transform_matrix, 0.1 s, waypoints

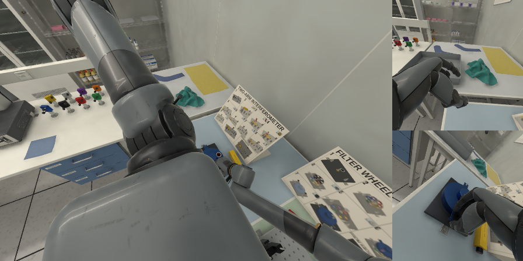R 305 251 58, 0 0 -100, 2 100 0, 25, tips 17 26 123, 25 67 124, 6 67 124, -13 40 64. L 217 646 225, 61 22 -76, 34 -94 -1, 37, tips 17 -9 124, 27 -83 125, 6 -44 75, -13 -40 66. Base. Head 66 53. Camera 81 68 760, 25 55 -79, 91 -41 0
right matrix: -1.000 0.023 0.003 0.305 0.023 1.000 -0.005 0.251 -0.003 -0.004 -1.000 0.058; gripper: 0.025; thumb: 0.017 0.026 0.123; index: 0.025 0.067 0.124; middle: 0.006 0.067 0.124; ring: -0.013 0.040 0.064
left matrix: 0.721 0.337 0.606 0.217 0.252 -0.942 0.224 0.646 0.646 -0.009 -0.763 0.225; gripper: 0.037; thumb: 0.017 -0.009 0.124; index: 0.027 -0.083 0.125; middle: 0.006 -0.044 0.075; ring: -0.013 -0.040 0.066
base: 0.000 0.000 0.000
head: 1.150 0.918

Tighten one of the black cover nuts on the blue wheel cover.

right matrix: -0.974 -0.228 -0.013 0.306 -0.228 0.974 0.001 0.251 0.013 0.004 -1.000 0.059; ring: -0.013 0.040 0.065
left matrix: 0.724 0.328 0.607 0.217 0.245 -0.945 0.217 0.646 0.644 -0.009 -0.765 0.225; gripper: 0.038; thumb: 0.017 -0.010 0.124; ring: -0.013 -0.041 0.066
head: 1.142 0.918
